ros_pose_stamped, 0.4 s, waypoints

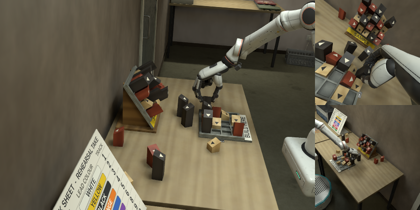R 480 -423 101, -1 1 -100, 100 -10 -2, 33, tips 21 37 176, 33 92 178, 9 92 177, -14 61 79, -31 59 72. Base. Camera 698 1163 814, 1 -90 -44, -100 -4 6
pose: {position: {x: 0.4802, y: -0.4227, z: 0.1006}, orientation: {x: -0.741, y: -0.672, z: 0.004, w: 0.007}}
gripper: {position: 0.0334}
thumb: {thumb_x: 0.0212, thumb_y: 0.0374, thumb_z: 0.1764}
index: {index_x: 0.0333, index_y: 0.0917, index_z: 0.1782}
middle: {middle_x: 0.0086, middle_y: 0.0924, middle_z: 0.1771}
ring: {ring_x: -0.0141, ring_y: 0.0609, ring_z: 0.0792}
little: {little_x: -0.0310, little_y: 0.0590, little_z: 0.0720}
base: {forward: 0.0000, left: 0.0000, turn_left: 0.000}

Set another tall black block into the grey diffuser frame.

pose: {position: {x: 0.4791, y: -0.4221, z: 0.0978}, orientation: {x: -0.741, y: -0.672, z: 0.004, w: 0.008}}
gripper: {position: 0.0367}
thumb: {thumb_x: 0.0211, thumb_y: 0.0362, thumb_z: 0.1764}
index: {index_x: 0.0338, index_y: 0.0943, index_z: 0.1784}
middle: {middle_x: 0.0087, middle_y: 0.0936, middle_z: 0.1772}
ring: {ring_x: -0.0143, ring_y: 0.0613, ring_z: 0.0786}
little: {little_x: -0.0303, little_y: 0.0586, little_z: 0.0726}
base: {forward: -0.0002, left: -0.0002, turn_left: 0.000}
